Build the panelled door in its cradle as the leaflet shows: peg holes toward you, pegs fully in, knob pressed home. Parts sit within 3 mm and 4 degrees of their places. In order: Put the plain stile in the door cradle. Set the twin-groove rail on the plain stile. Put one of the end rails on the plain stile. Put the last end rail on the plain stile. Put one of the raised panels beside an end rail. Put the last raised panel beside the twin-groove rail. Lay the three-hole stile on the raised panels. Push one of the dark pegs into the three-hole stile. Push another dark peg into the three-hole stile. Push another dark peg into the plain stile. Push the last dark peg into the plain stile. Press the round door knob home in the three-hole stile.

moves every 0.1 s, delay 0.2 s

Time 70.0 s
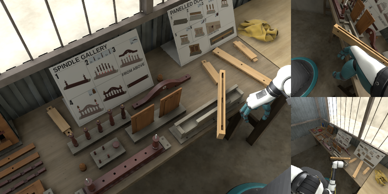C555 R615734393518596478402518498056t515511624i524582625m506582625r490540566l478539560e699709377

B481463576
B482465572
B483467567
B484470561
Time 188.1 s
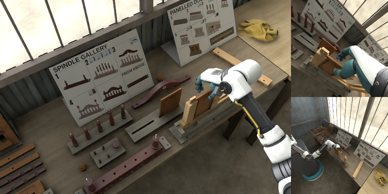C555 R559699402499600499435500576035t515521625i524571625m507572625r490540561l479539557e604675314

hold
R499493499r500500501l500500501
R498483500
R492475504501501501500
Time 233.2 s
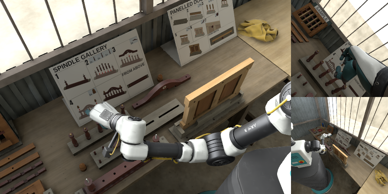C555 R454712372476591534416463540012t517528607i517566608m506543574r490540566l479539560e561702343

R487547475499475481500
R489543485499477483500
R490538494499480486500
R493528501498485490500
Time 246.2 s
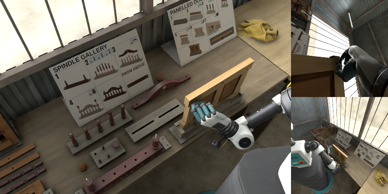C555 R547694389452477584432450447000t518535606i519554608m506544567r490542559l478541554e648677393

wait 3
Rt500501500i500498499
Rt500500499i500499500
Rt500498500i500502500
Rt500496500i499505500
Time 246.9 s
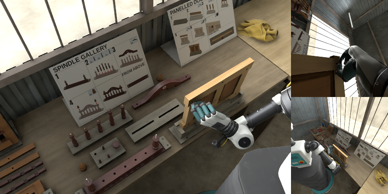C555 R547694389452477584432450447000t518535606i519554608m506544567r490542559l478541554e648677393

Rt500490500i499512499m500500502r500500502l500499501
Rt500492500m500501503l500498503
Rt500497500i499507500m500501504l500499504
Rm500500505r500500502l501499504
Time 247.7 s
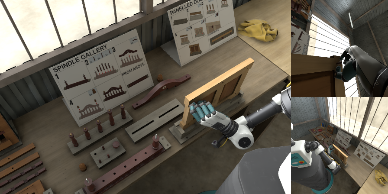C555 R547694389452477584432450447012t518527606i517566608m506543573r490542563l479539559e648677393

R500499496
R503499492r500499501
R505502484500499499500
R503506476499498498500r500499501
R492513474497498497500r500499501
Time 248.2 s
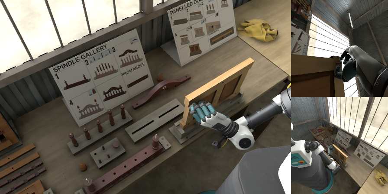C555 R548695387452477584432450447012t518528606i517566608m506543574r490541565l478539559e650678389

R473522478495497495500
R454526486492497495500
R441524496488499496500
R435517505485503497500
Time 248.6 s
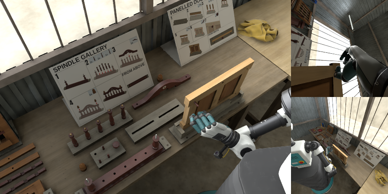C555 R542702378448484584431451448012t518528606i517566608m506543574r490540566l478539559e649689376

R432511513482507499500
R431505519479511500500
R432501524476513500500
R433500524474514499500
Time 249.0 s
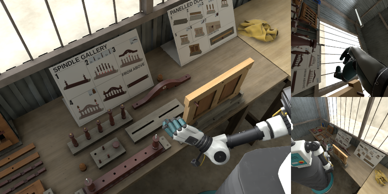C555 R516710381453504588427442464012t518528606i517566608m506543574r490540566l478539559e627704367

R434502523472515498500
R437504518470515496500
R439506513469514495500
R444509503469512494500
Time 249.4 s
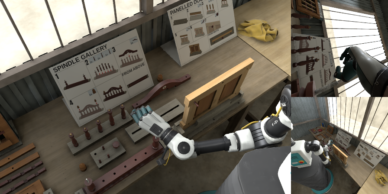C555 R490712391472537589422437502012t518528606i517566608m506543574r490540566l478539559e597711357

R449515492469509492500
R456521478470506490500
R464526464472503488500
R473529453475499488500
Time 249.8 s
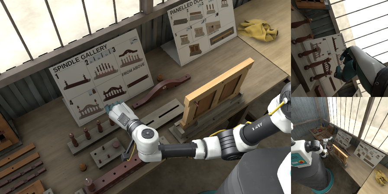C555 R468719390490573567420454538012t518528606i517566608m506543574r490540566l478539559e568705347

R479530447478496488500
R485530449481495488500
R488526454484495490500
R491521462487495493500
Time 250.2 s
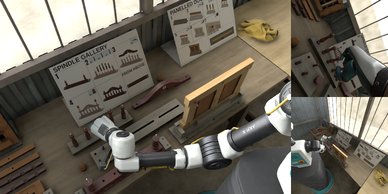C555 R457732370504592540414483547012t518528606i517566608m506543574r490540566l478539559e555698337

R494514472491496496500
R497508483494497497500
R500503492497499499500
hold
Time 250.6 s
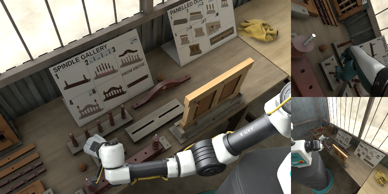C555 R454741355511596525410499543012t518528606i517566608m506543574r490540566l478539559e550694333

hold
hold
hold
hold
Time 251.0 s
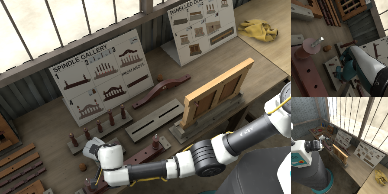C555 R454742354511597523410500543012t518528606i517566608m506543574r490540566l478539559e550694333

hold
R502497500
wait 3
R502507499
R503515499
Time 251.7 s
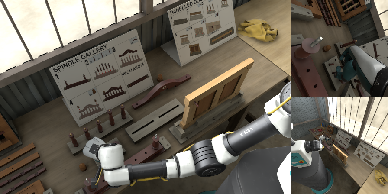C555 R454742355511597523410500543012t518528606i517566608m506543574r490540566l478539559e551694333

R503519499
R502516499
R502511499
R501506499
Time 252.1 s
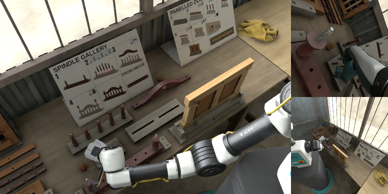C555 R454749354512597523410500543012t518528606i517566608m506543574r490540566l478539559e551694333

R501503500
hold
hold
hold
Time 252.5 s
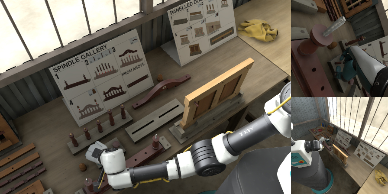C555 R454751355511597523410500543012t518528606i517566608m506543574r490540566l478539559e551694333

hold
R501498498
R500498497
R500498497
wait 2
Rt500505500i501495500
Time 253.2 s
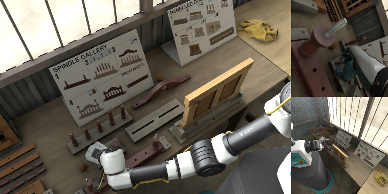C555 R454751354512597523410500543012t518528606i517566608m506543574r490540566l478539559e550694333

hold
Ri501495500
Ri500495500
Rt500501500i500495500
Rt500501500i500495500
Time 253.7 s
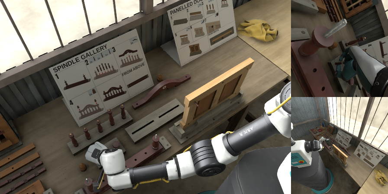C555 R454751354511597523410500543005t518532606i518561608m506543574r490540566l478539559e550694333

Rt500503500i501495500
Rt500504500i501495500
Ri501495500
Rt500500499i500499499
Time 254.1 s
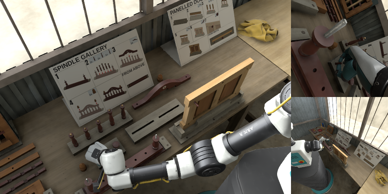C555 R454751354511597523410500543000t518534606i519556608m506543574r490540566l478539559e550694333

Rt500502498i500497497m500500498r500501498l501500498
Rm500500497r500500497
Rt501504498i501496498m500500497l501500497
Rt501503499m500500497r500500497
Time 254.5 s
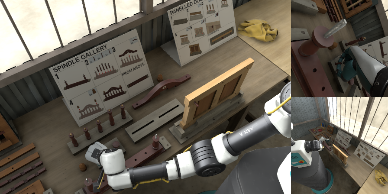C555 R454751354511597523410500543000t517535606i519554608m506543573r490540565l479539558e550694333

Rm500500497r500500497l500500498
Ri500497499m500500497l500501498
hold
Rm500501498r500501498l500501499
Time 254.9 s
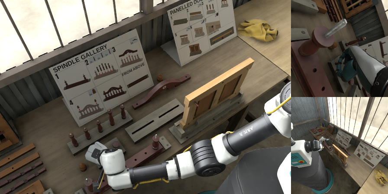C555 R454751354511597523410500543000t518535606i519554608m506543569r490540561l479539556e550694333

R501496499
R501493499
R501489499
R501487499
